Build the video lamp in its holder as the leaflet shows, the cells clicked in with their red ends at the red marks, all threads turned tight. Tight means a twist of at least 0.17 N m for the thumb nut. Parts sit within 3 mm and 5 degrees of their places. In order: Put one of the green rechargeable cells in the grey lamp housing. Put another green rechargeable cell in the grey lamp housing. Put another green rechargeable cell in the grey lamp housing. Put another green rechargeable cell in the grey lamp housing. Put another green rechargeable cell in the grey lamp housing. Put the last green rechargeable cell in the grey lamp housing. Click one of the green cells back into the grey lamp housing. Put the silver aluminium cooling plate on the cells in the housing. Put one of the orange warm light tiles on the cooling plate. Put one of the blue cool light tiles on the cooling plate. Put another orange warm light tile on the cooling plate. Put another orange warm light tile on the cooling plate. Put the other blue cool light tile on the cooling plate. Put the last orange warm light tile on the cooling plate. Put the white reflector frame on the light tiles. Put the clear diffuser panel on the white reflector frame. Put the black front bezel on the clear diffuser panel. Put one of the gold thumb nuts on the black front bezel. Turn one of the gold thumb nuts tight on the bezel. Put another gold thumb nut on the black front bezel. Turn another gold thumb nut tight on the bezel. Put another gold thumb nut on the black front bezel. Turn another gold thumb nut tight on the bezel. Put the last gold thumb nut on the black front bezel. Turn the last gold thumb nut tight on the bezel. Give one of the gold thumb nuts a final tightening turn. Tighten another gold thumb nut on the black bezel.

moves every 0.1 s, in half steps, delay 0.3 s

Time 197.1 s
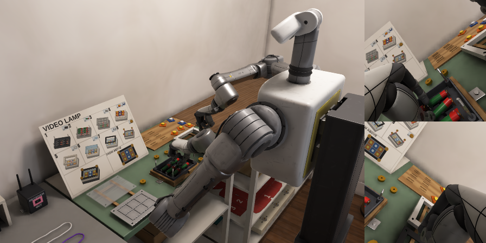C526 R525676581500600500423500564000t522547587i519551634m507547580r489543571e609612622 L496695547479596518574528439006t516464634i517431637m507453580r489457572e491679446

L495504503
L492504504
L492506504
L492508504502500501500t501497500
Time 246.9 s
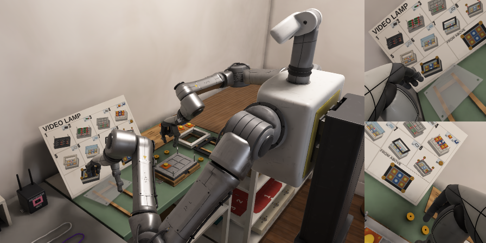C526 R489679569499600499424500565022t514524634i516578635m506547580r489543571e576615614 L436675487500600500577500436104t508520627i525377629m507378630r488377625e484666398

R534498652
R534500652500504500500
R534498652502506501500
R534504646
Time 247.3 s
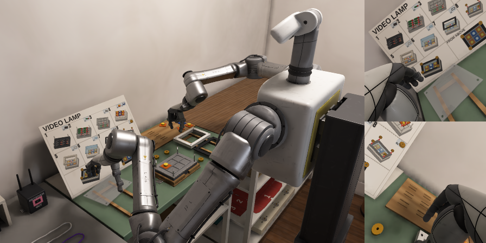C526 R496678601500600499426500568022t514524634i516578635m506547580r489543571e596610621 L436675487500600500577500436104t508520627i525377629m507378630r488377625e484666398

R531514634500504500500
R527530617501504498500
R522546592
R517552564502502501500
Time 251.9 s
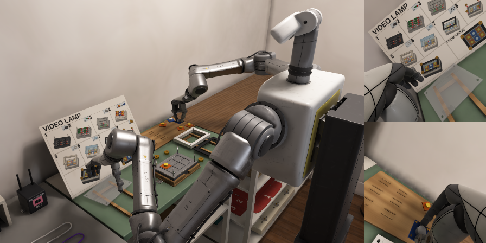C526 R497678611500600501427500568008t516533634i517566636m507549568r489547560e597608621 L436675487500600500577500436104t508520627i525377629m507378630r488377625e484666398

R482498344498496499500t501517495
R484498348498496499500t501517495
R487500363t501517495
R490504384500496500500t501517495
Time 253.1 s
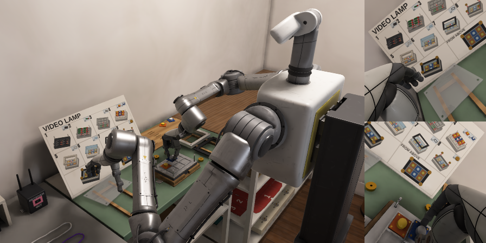C526 R490689548501600500423500564008t516533634i517566636m507549567r489547560e561624602 L436675487500600500577500436104t508520627i525377629m507378630r488377625e484666398

Rt501517495
Rt501517495
R503498503t501517495
R505498504t501517495
Rt501517495
Rt501517495
Rt501517495
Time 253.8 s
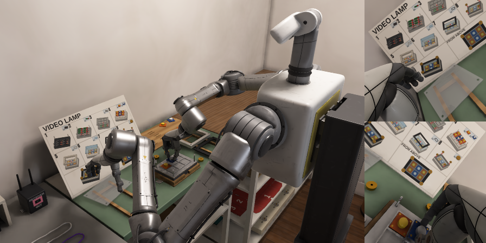C526 R490689548501600500423500563008t516533634i517566636m507549567r489547560e561624602 L436675487500600500577500436104t508520627i525377629m507378630r488377625e484666398

Rt501517495
R503500500497502500500t501517495
R503500503493502502500t501517495
R503504505486502504500t501517495
R503508505482502503500t501517495
R505510504485502503500t501517494
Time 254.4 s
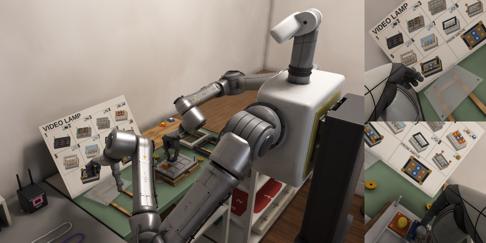C526 R490689548500600499423501564008t516533634i517566636m507549567r489547560e562625603 L436675487500600500577500436104t508520627i525377629m507378630r488377625e484666398

R503508503492502501500t501517494
R502506501t501517495
R503502503t501517495
R503498505t501517495
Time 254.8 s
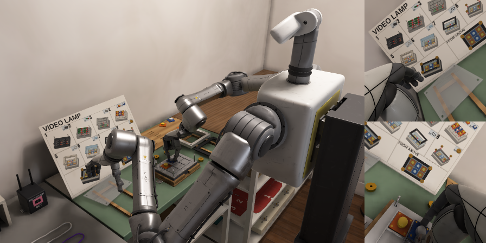C526 R490691549498599488424507565008t516533634i517566636m507549567r489547560e567627605 L436675487500600500577500436104t508520627i525377629m507378630r488377625e484666398

R503498505t501517495
R503500503504500501500t501517495
R503502497512500502500t501517495
R502502494516500503500t501518495
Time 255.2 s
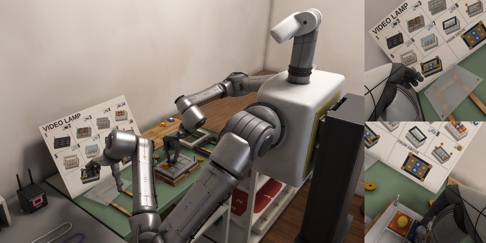C526 R490691550499599488424507565008t516533634i517566636m507549567r489547560e568627605 L436675487500600500577500436104t508520627i525377629m507378630r488377625e484666398

R502502494516500503500t501518495
R503500497513500500500t501517494
Rt501517494
Rt501517494
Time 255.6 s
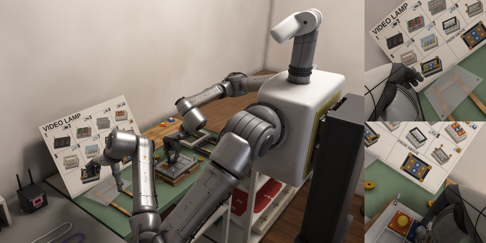C526 R490692549497600496424501565008t516533634i517566636m507549567r489547560e564627603 L436675487500600500577500436104t508520627i525377629m507378630r488377625e484666398

Rt501517495
Rt501518495
Rt501518495
Rt501518495
R503502500t501517494
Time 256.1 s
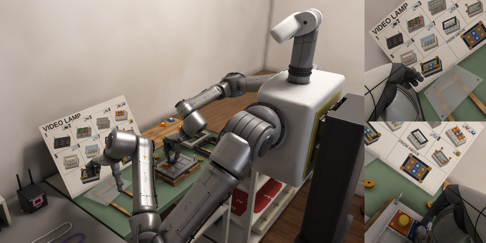C526 R490692549498600500424498565008t516533634i517566636m507549567r489547560e563627602 L436675487500600500577500436104t508520627i525377629m507378630r488377625e484666398

Rt501517494
Rt501517494
Rt501517495
Rt501518495
Rt501517495i502483494
R503500500t501511497i501490496m500500502r500499502
Rt500500499i500502499m500499507r500497507
R504498501t499492500i499510500m500497509r500499508
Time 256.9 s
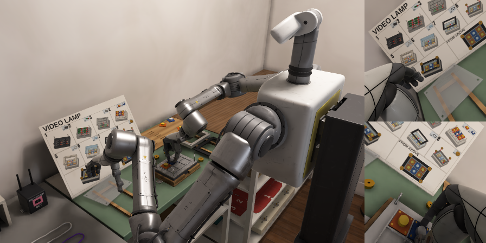C526 R490692549498600500424498565008t516533634i517566636m507549567r489547560e563627602 L436675487500600500577500436104t508520627i525377629m507378630r488377625e484666398

R504496501t498491500i499511500m500499509r500499506
R503482505t499492500r500499505
R506464515500502500500m500500503
R511452540500508500500t500499500m500500502
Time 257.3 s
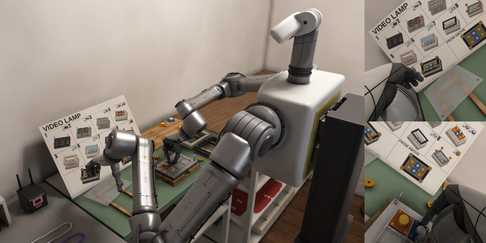C526 R490692549498600500424499565017t515527634i517574636m507546577r489545568e563626602 L436675487500600500577500436104t508520627i525377629m507378630r488377625e484666398

R515450570500514500500e537468534
R519466608500520500500e559474542
R525488636500526500500i500499500e575480545
R527498654501530498500e579480543
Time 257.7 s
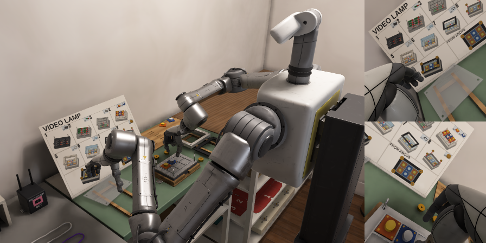C526 R492683558498600500428498569022t514524634i516578635m507546580r489543571e567620607 L435675487500600500577500436104t508520627i525377629m507378630r488377625e484666398

R529498658501530498500e575482535
R530498661501532498500
R528498659500530500500
R526498655500530500500
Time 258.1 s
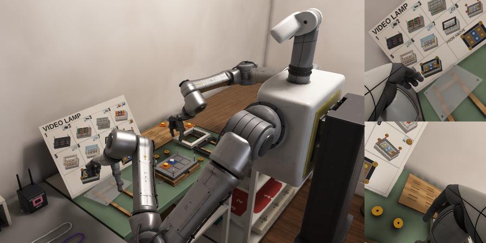C526 R496682589499600500444499583022t514524634i516577635m507547580r489543571e583616616 L436675487500600500577500436104t508520627i525377629m507378630r488377625e484666398

R527502645501528498500
R522520617501524498500
R516540587502518501500
R510546550502510501500
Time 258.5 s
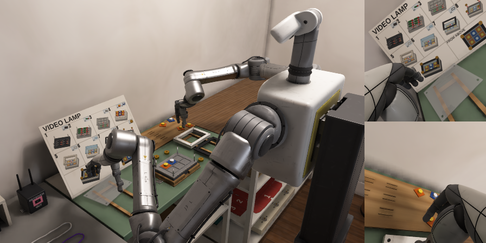C526 R502682622500600500463500593022t514524634i516577635m507547580r489543571e594612620 L436675487500600500577500436104t508520627i525377629m507378630r488377625e484666398

R506540524
R503522505
R501506498
hold
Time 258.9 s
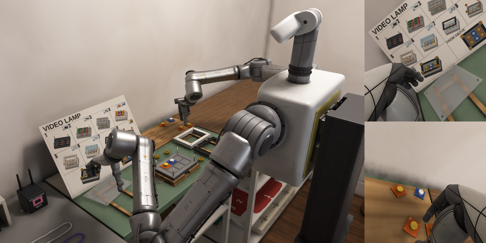C526 R504691635500600499471501596022t514524634i516577635m507547580r489543571e596616620 L436675487500600500577500436104t508520627i525377629m507378630r488377625e484666398

hold
hold
hold
hold
